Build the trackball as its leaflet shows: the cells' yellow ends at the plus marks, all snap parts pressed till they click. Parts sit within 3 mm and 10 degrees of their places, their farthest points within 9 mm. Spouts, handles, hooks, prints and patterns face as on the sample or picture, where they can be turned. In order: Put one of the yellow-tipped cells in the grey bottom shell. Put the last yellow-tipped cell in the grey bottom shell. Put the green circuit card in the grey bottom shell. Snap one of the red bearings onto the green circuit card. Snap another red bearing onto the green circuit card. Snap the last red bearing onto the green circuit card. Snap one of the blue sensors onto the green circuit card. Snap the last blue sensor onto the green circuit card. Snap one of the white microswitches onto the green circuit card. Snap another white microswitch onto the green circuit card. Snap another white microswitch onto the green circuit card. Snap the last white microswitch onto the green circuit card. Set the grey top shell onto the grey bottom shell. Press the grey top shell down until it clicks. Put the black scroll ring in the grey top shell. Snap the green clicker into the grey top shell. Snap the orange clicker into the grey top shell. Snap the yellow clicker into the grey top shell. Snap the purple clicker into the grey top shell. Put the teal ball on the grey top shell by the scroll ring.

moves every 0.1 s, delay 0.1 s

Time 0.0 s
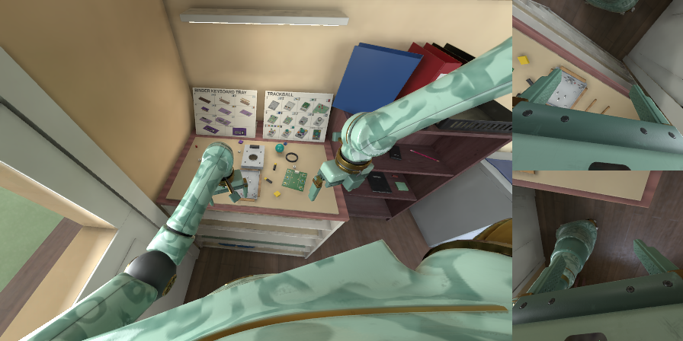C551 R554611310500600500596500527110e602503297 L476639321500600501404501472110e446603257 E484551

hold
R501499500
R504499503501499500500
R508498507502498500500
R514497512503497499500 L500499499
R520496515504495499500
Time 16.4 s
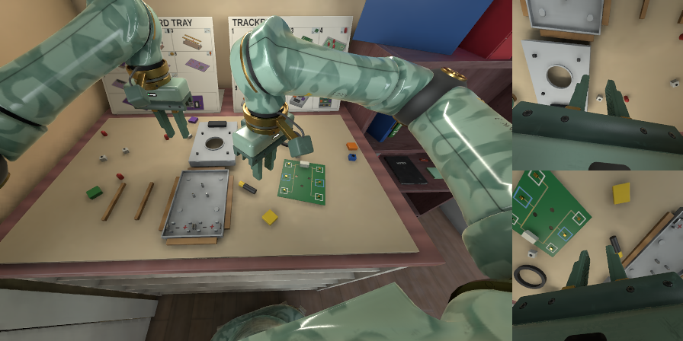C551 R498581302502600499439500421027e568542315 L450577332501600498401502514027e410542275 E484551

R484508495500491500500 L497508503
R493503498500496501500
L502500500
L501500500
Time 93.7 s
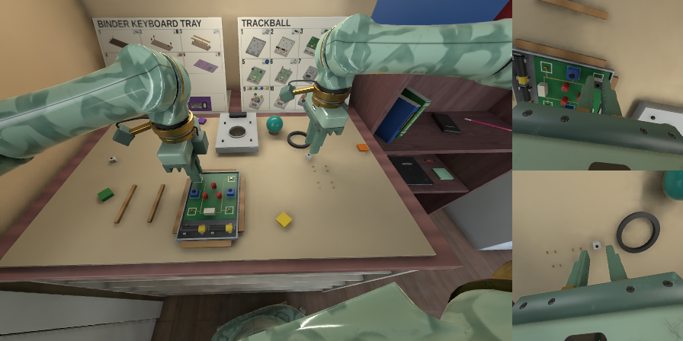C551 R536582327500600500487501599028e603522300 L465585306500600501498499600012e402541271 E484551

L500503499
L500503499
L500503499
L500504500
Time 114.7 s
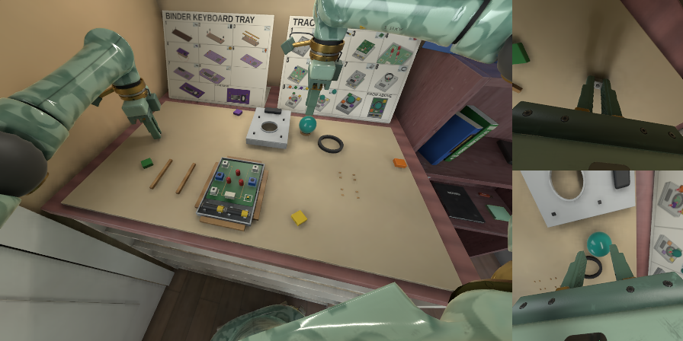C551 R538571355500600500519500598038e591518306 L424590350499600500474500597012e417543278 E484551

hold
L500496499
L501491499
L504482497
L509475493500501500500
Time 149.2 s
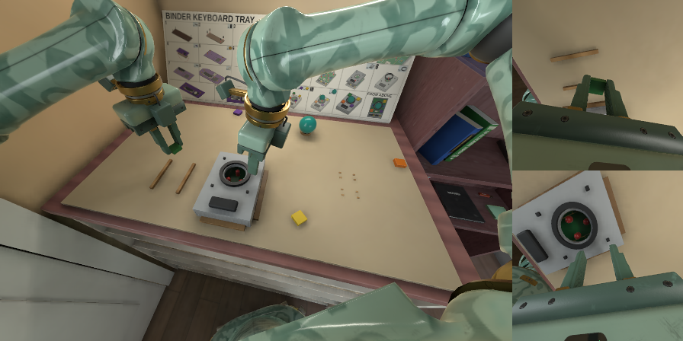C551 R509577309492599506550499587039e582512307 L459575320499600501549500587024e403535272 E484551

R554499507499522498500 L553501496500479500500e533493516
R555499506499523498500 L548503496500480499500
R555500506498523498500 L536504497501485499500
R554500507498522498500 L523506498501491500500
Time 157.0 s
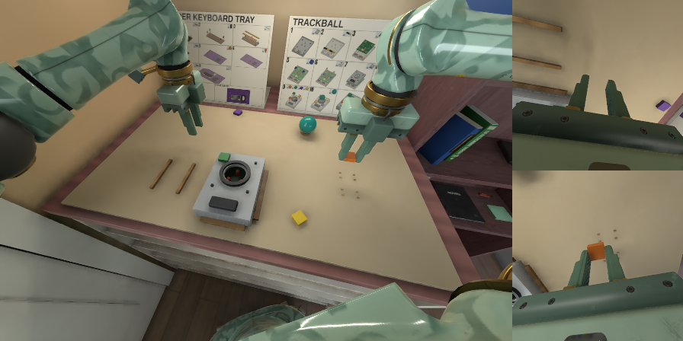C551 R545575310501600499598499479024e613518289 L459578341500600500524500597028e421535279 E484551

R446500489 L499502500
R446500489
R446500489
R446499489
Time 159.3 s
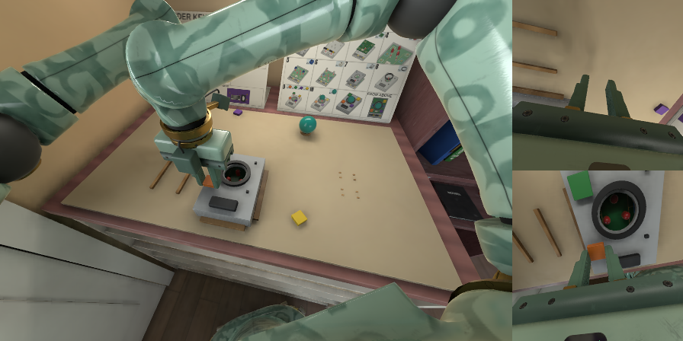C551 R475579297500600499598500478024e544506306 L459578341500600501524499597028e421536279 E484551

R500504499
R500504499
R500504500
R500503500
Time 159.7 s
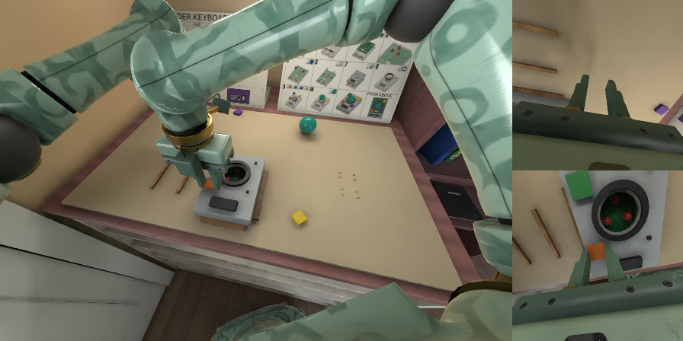C551 R475581297500600499598500478024e544507307 L459578341500600501524499597028e421536279 E484551

R500504499
R500505499
R500507499
R500510499
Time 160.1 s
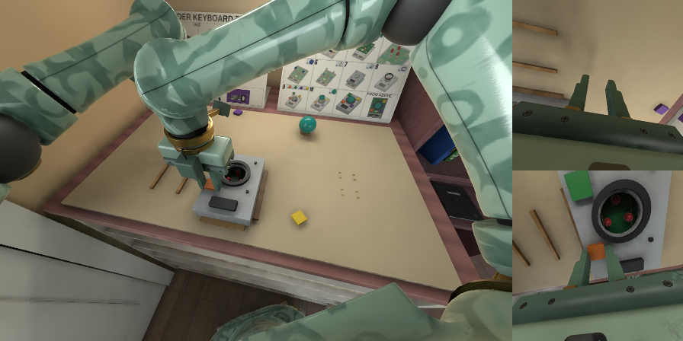C551 R475582297500600500598500478024e544507307 L459578341500600501524499597028e421536279 E484551

R500511499
R500511499
hold
R500510499
R500505499
R500501499
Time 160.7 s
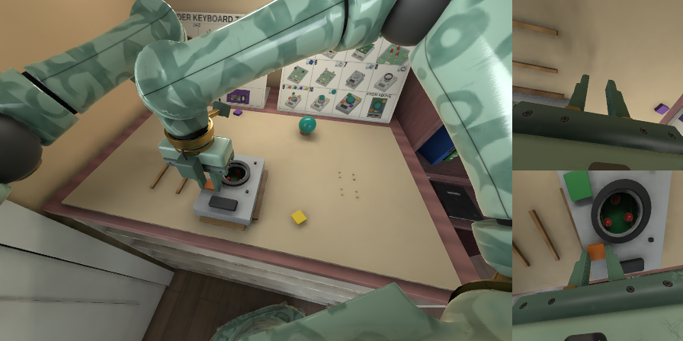C551 R475582297500600499598500478024e544507307 L459579341500600501524499597028e421536279 E484551

R500498499
R500495499 L500499499
hold
hold
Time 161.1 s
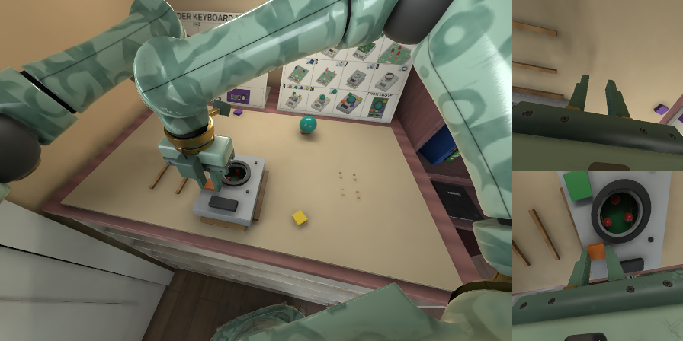C551 R475581297500600499598500478024e544507307 L459578341500600501524499597028e421535279 E484551

hold
R500500500
R500501500501500500510
R500501499501500500504
hold
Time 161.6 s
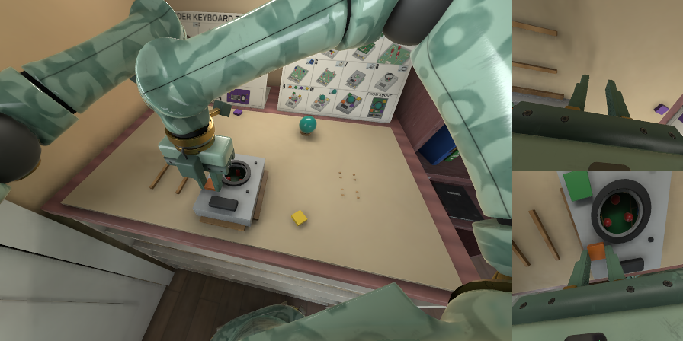C551 R475582297500600499598500478032e544507307 L459578341500600501524499597028e421536279 E484551

hold
hold
hold
R500496500e500502501 L496499499500499500510
R500491499 L490499497
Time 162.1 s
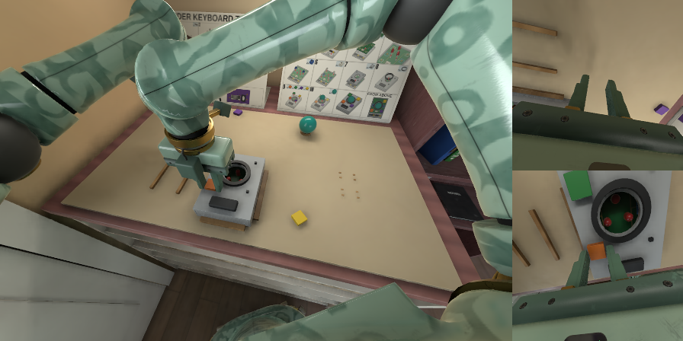C551 R475582297500600500598500478028e544507307 L458579341500600501523499597038e420536279 E484551

R502484498500497500500 L476499494500497500500
R504479495500493499510 L462499492500494500500
R507482490500483499500 L453499490500493500500
R512489485500474500500 L448499489499493500500
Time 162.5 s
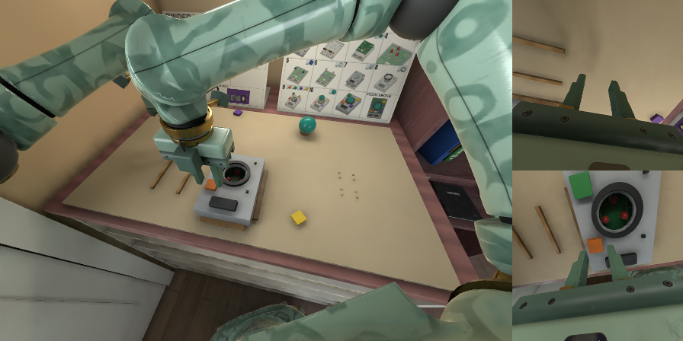C551 R476575296500600500599500487038e547504306 L446579339500600501517499599038e408536274 E484551

R515495482500468500500 L448499489499492500500
R516498481500465500500 L450499490500493500500
R517500480500464500500 L458500491500494500500
R517500480500464500500e510514507 L470500493499495500500
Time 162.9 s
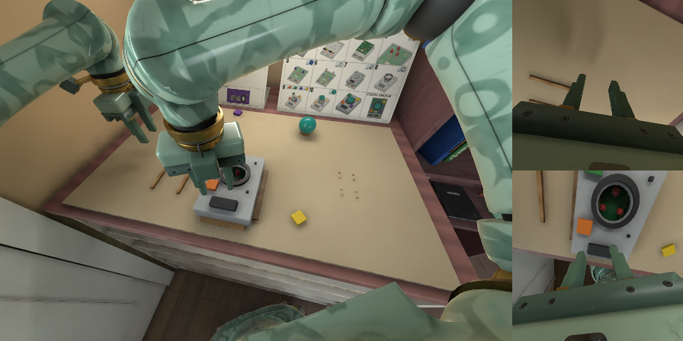C551 R483573288500600500593500536038e552508309 L423579334500600501506499600038e396537267 E484551

R517501481500465499500e507515507 L484499496
R515503482500467499500 L494499499
R512505485500474500500
R508507489500483500500
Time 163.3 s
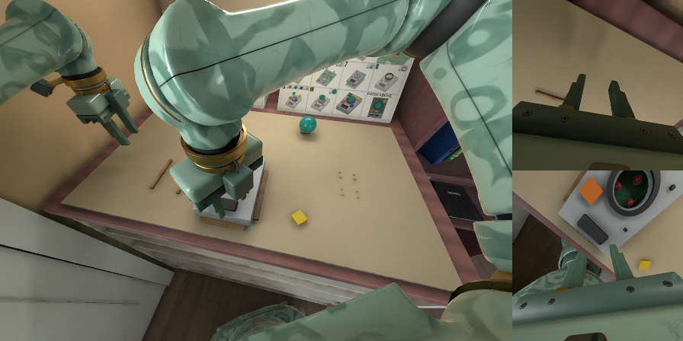C551 R490574279500600500563500578038e555513311 L417578333500600500503500600038e394537265 E484551

R504506494500491500500
hold
R501500499
hold
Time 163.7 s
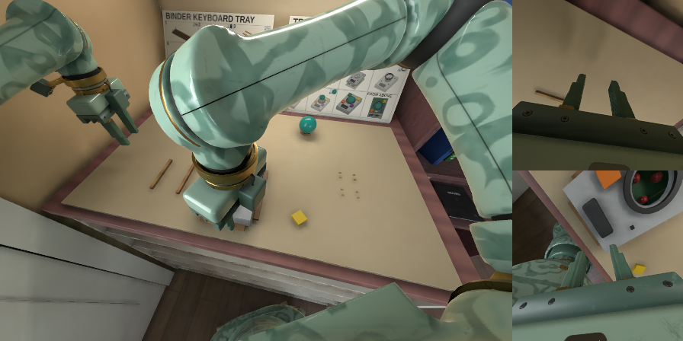C551 R491576278499600500553500585038e555515312 L417578333500600500503500600038e394537265 E484551

hold
hold
B500501496
B502502486
B504504471
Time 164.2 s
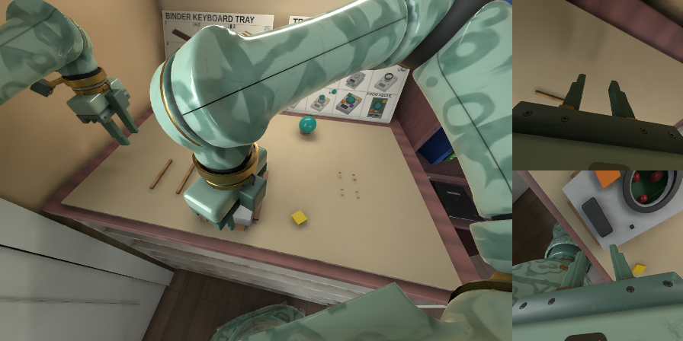C551 R491576278500600500553500585038e556515311 L417578333500600500503500600038e394537267 E484551

B505507457
B506509445
B507510436
B508510431
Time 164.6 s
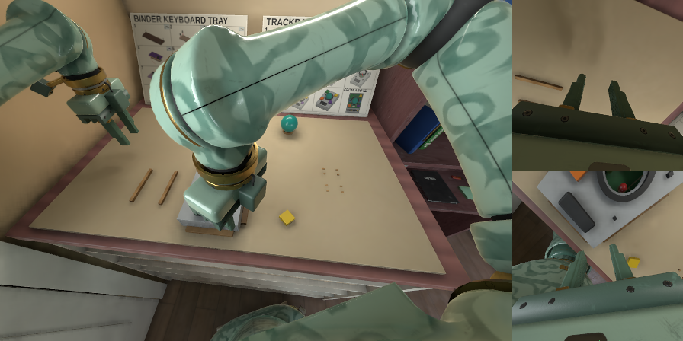C551 R491576278500600500553500585038e555515312 L417578333500600500503500600038e394537265 E484551

B509510430
B508510433
B507510439
B506508449
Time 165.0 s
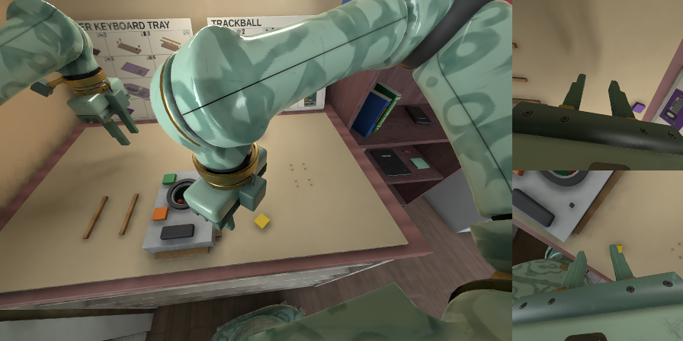C551 R491576277499600500553500585038e557515310 L417578333500600499503501600038e395537268 E484551

B505506461
B503504475
B501502489
hold
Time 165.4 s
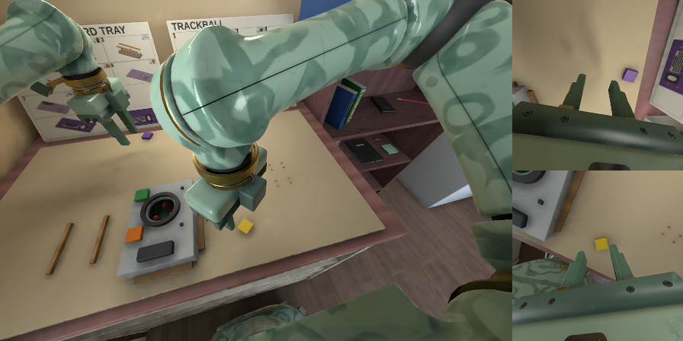C551 R491576277499600500553500585038e555515311 L417578333500600499503501600038e394537265 E484551

hold
R500500500
hold
hold
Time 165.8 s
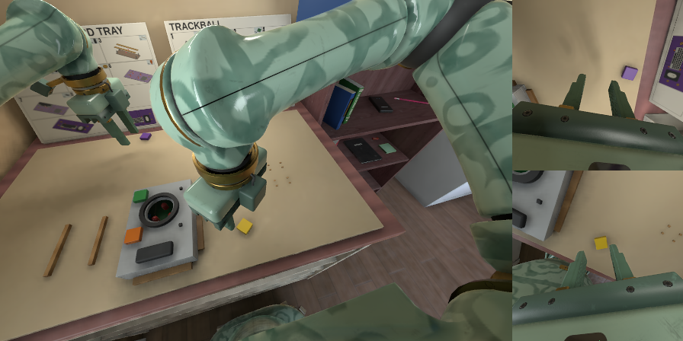C551 R491576278499600500553500585038e555515312 L417578333500600500503500600038e394537265 E484551

hold
E508500
E529500
E553500
E563500
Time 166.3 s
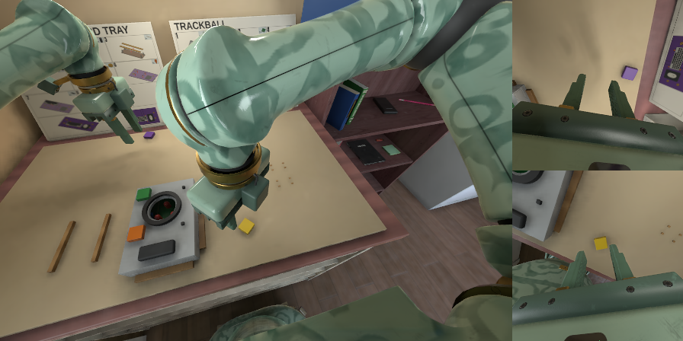C551 R495576278499600500559500581038e560515308 L424578338500600500510500600038e397537272 E488551

E550500
hold
hold
hold
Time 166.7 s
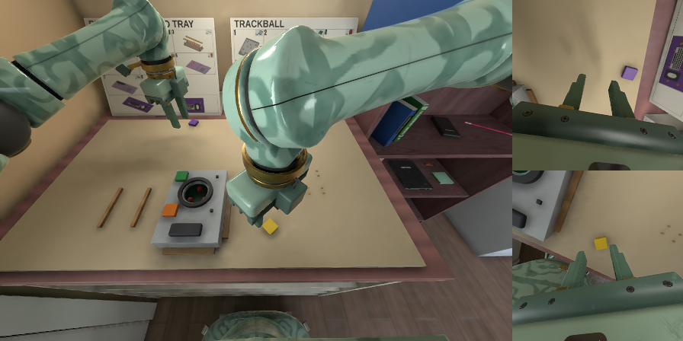C551 R505576278500600500574500567038e576515294 L448578351500600500529500596038e408537292 E499551

hold
hold
hold
R502501500
R503504500499501500500
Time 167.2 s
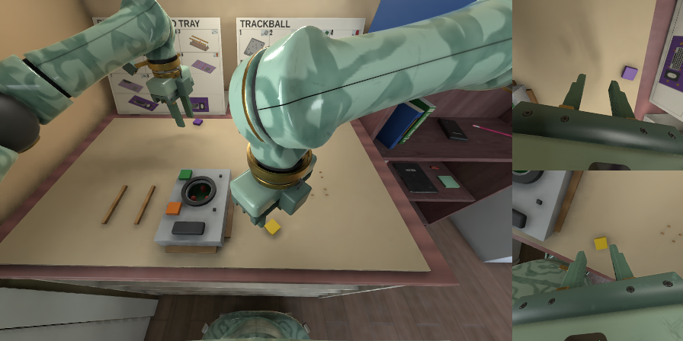C551 R506576278500600500574500567038e577515293 L449578351500600500530500595038e409537292 E500551

R503509500
R503515500500501499500
R502520500
R501522500500500500500
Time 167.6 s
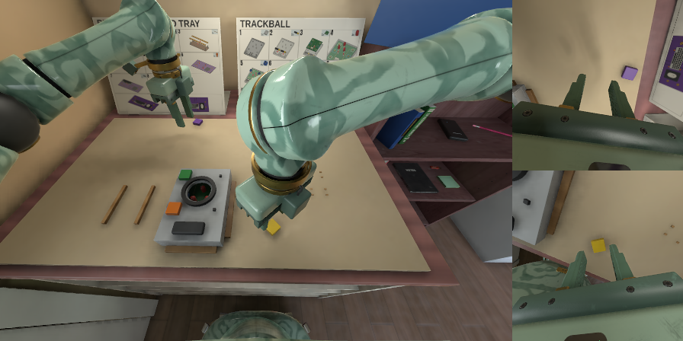C551 R507582278500600499575500566038e577519295 L449578351500600500530500595038e409537292 E500551

R500520500
R500517499
R500511499
R500505500
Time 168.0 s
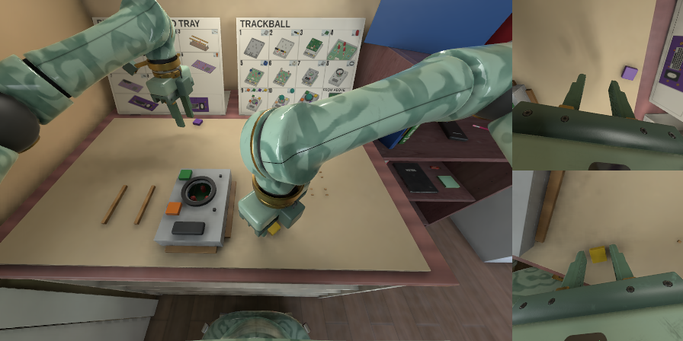C551 R507590278500600499575500566038e576525296 L449578351500600500530500595038e409537292 E500551

hold
hold
R500500499500500500462
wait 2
R500499500
hold
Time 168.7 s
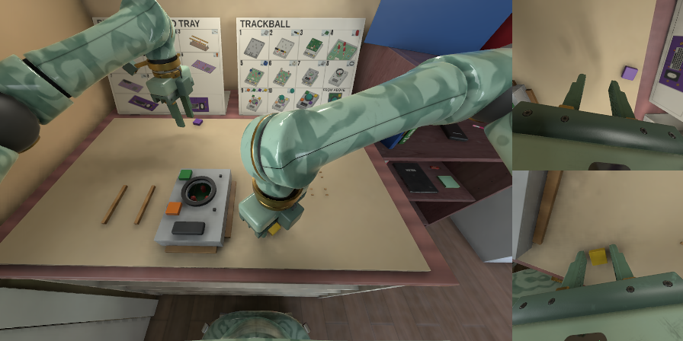C551 R507591278500600499575500566038e576525296 L449578351500600500530500595038e409537292 E500551

hold
hold
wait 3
R500496499
R499492500500501500500
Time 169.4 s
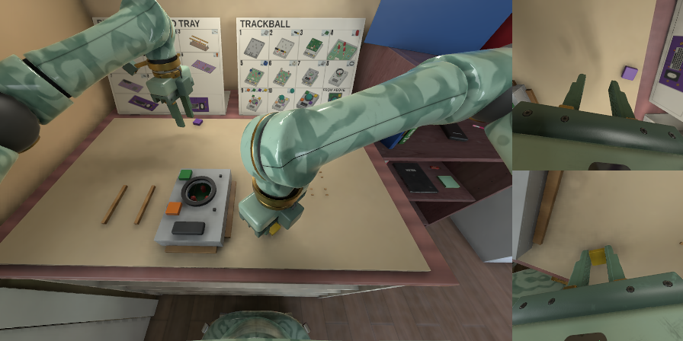C551 R507590278500600499575500566024e576525296 L449578351500600500530500595038e409537292 E500551

R496482504500504500500e498490498
R490473509500508500500
R479471519500515500500
R469474529500523500500
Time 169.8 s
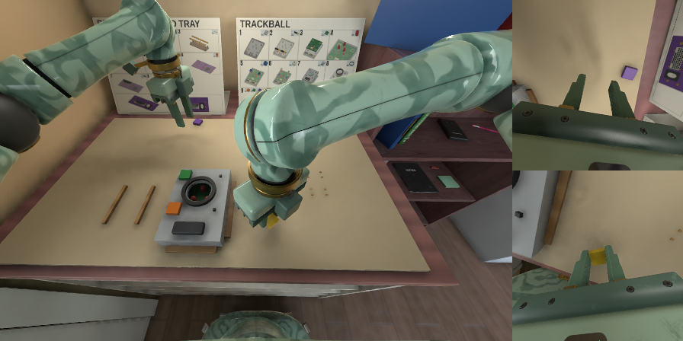C551 R504582282500600499581500558024e573518295 L449578352500600500530500595038e409537293 E500551

R464483535500527500500
R463493537501528500500
R464500535501528501500
R467504531501525501500
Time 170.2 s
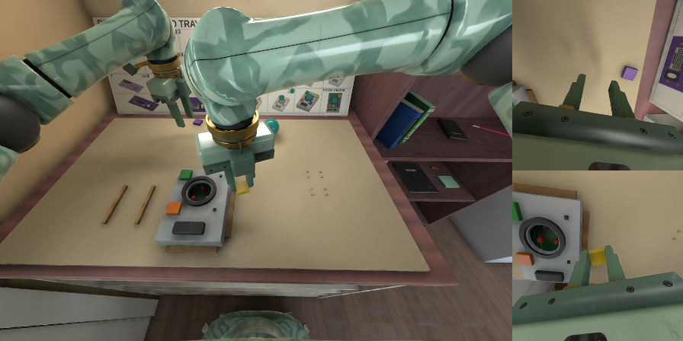C551 R488576297501600498598499521024e558512294 L449578351500600500530500595038e409537292 E500551

R477506523502518500500
R487506513501510500500
R495504505501504501500
R499502501
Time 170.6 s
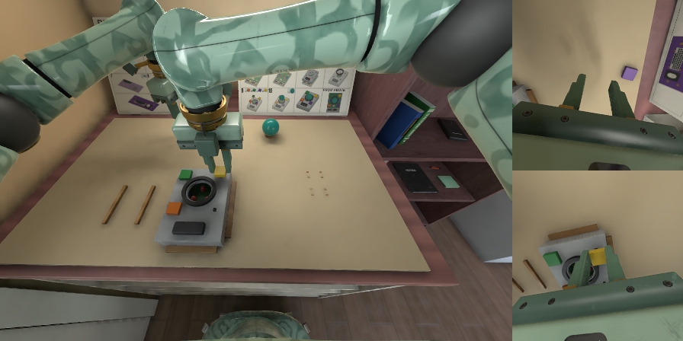C551 R480578306501600499600499498024e550513294 L449578351500600500530500595038e409537292 E500551

hold
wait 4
R500500499
R500501499
R500503499
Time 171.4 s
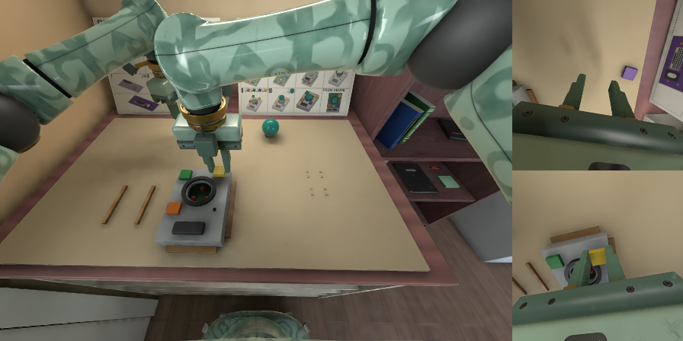C551 R479579306500600500600500498024e550514294 L449578351500600500530500595038e409537292 E500551

R500504499
R500504499
R500503499
R500503499
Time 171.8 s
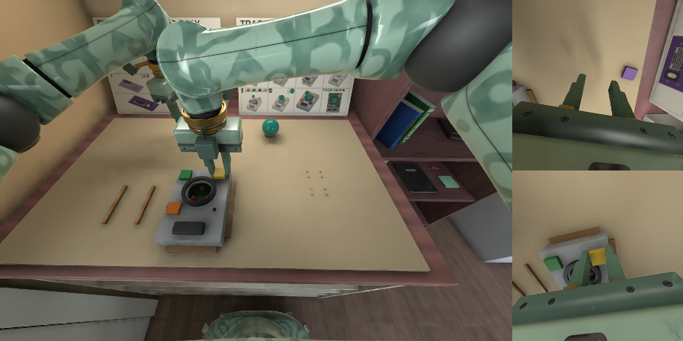C551 R479581306500600500600500498024e550515294 L449578351500600500530500595038e409537292 E500551

R500504499
R500504499
R500504499
R500507499
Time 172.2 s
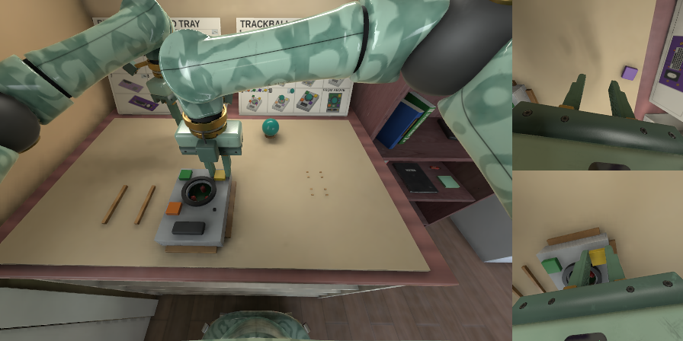C551 R479582306500600500600500498024e550516295 L449578352500600500530500595038e409537293 E500551

R501510499
R500511500
R500511500
hold
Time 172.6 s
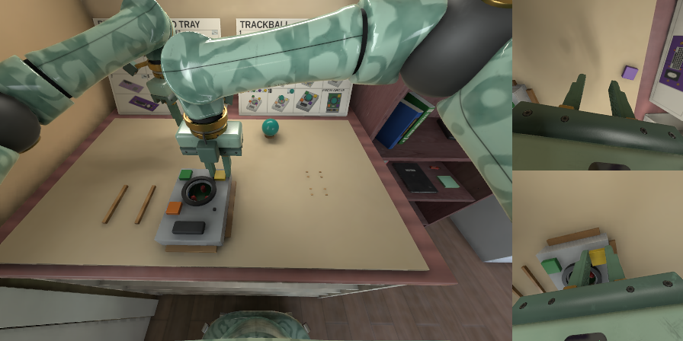C551 R479582306500600500600500498024e550516295 L449578352500600500530500595038e409537293 E500551

R500510499
R500505499
R500500499e501503501
R500498499
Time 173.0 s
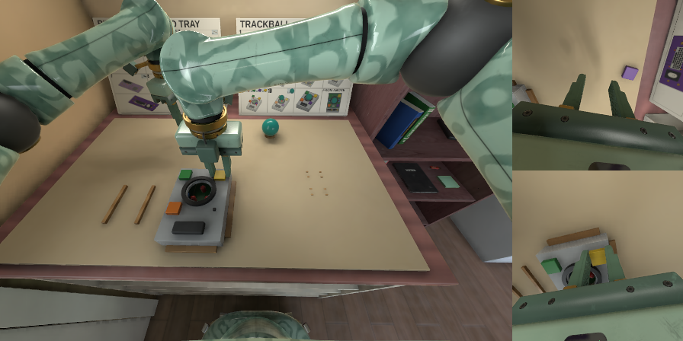C551 R479582306500600500600500498024e550516295 L449578351500600500530500595038e409537292 E500551

R500495499
hold
R500497499499500500500
hold
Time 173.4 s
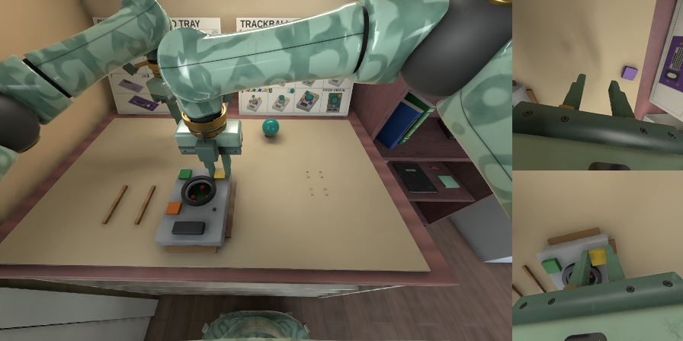C551 R479581306501600500600499498024e550516295 L449578351500600500530500595038e409537292 E500551

hold
R500500499
R500501499500500501510
R500501499500500500504
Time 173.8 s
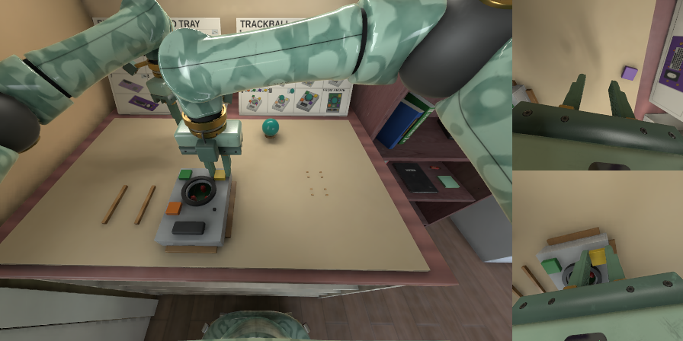C551 R479582306500600500600500498034e550516295 L449578352500600500530500595038e409537292 E500551

hold
hold
hold
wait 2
R500497500 L501499504
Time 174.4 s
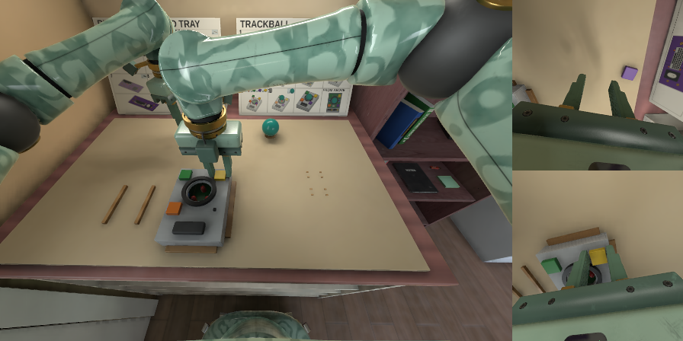C551 R479582306501600499600499498028e550516295 L449578352500600500530500595038e409537293 E500551

R501493501 L502500511
R504486504 L505502523501501500500
R508482510500500501538 L507504533501502500500
R516485523 L507508530
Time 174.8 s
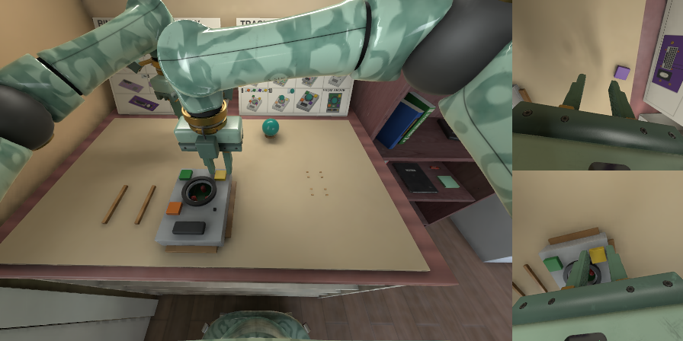C551 R480578307500600499600500498031e552514294 L451579359500600500531500595038e421537297 E500551

R524490535 L506510522501501501500
R528495540 L503507512
R530498543
R530500544 L500500500
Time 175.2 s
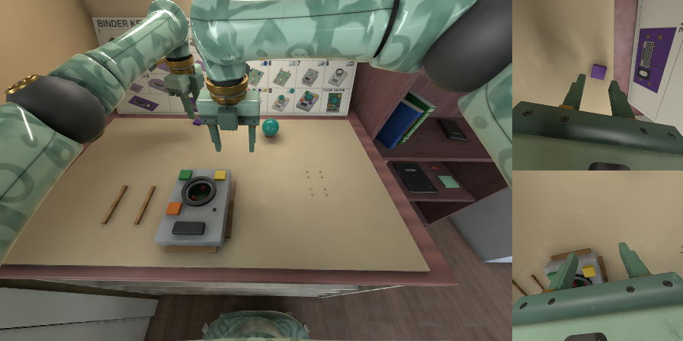C551 R493574326499600499600501498066e559517296 L453583367500600500532500595038e431537298 E500551

R530500544
R530500544
R529499542
R523499534
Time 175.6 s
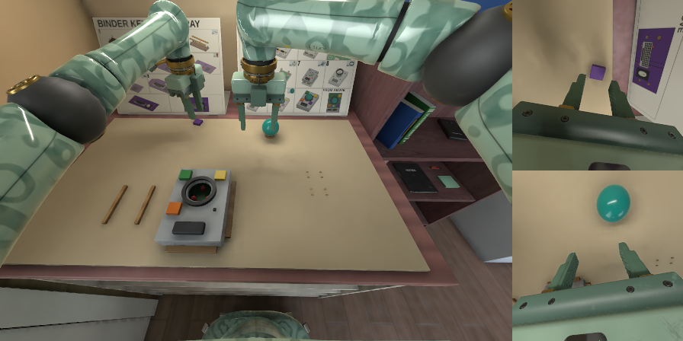C551 R505575343500600499600500498066e560522297 L453583367499600500532500595038e431537298 E500551

R516499525
R508500513
R503500504
R501499501
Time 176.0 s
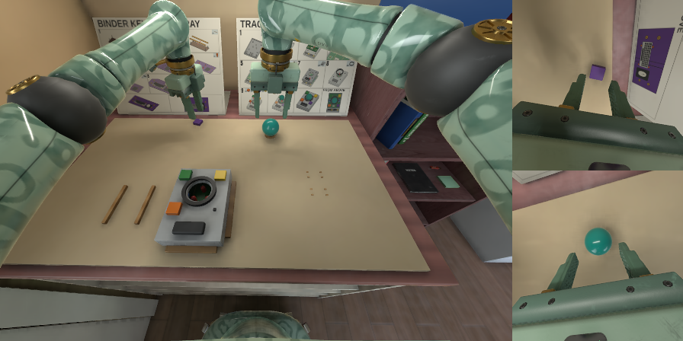C551 R511575352500600499600500498066e558524297 L453583367499600500532500595038e431537298 E500551

hold
hold
hold
L500500499
L500503499
